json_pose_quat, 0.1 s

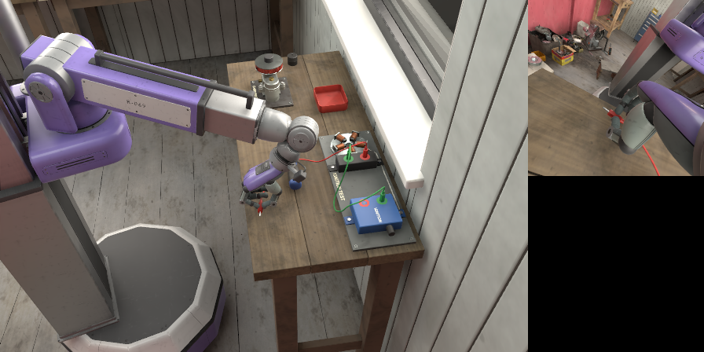R 399 -331 20, -3 -14 -99, -95 32 -1, 0, tips 18 37 104, 19 56 103, 7 34 81, -8 30 74, -17 32 66. Camera 175 -1084 950, 21 66 -72, 93 -36 -6
{"arm": {"position": [0.399, -0.331, 0.020], "rotation": [0.054, 0.580, -0.811, 0.046], "gripper": 0.000, "thumb": [0.018, 0.037, 0.104], "index": [0.019, 0.056, 0.103], "middle": [0.007, 0.034, 0.081], "ring": [-0.008, 0.030, 0.074], "little": [-0.017, 0.032, 0.066]}}

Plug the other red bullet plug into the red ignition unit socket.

{"arm": {"position": [0.405, -0.333, 0.031], "rotation": [0.042, 0.613, -0.787, 0.058], "thumb": [0.019, 0.046, 0.099], "index": [0.021, 0.049, 0.099], "middle": [0.007, 0.034, 0.079], "ring": [-0.008, 0.030, 0.071], "little": [-0.016, 0.032, 0.066]}}
